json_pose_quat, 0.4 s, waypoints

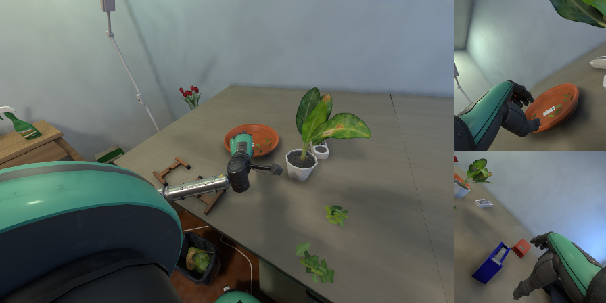R 408 -452 942, 52 16 -84, 74 40 54, 96, tips 15 -12 123, 21 106 124, 4 106 125, -13 107 122, -28 104 102. L 519 354 853, 57 38 -73, -60 -43 -68, 37, tips 15 -21 124, 21 -72 125, 4 -74 125, -13 -75 121, -28 -77 109. Base. Head 43 31. Camera 155 62 1233, 50 58 -64, 67 -73 -14
{"right": {"position": [0.408, -0.452, 0.942], "rotation": [0.186, 0.505, 0.816, 0.214], "gripper": 0.096, "thumb": [0.015, -0.012, 0.123], "index": [0.021, 0.106, 0.124], "middle": [0.004, 0.106, 0.125], "ring": [-0.013, 0.107, 0.122], "little": [-0.028, 0.104, 0.102]}, "left": {"position": [0.519, 0.354, 0.853], "rotation": [0.319, -0.826, 0.429, -0.177], "gripper": 0.037, "thumb": [0.015, -0.021, 0.124], "index": [0.021, -0.072, 0.125], "middle": [0.004, -0.074, 0.125], "ring": [-0.013, -0.075, 0.121], "little": [-0.028, -0.077, 0.109]}, "base": [0.000, 0.000, 0.000], "head": [0.752, 0.548]}

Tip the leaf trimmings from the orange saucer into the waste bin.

{"right": {"position": [0.409, -0.452, 0.942]}, "left": {"position": [0.524, 0.360, 0.827], "rotation": [0.318, -0.824, 0.435, -0.173], "gripper": 0.040, "thumb": [0.015, -0.019, 0.124], "index": [0.021, -0.075, 0.125], "middle": [0.004, -0.075, 0.125]}}
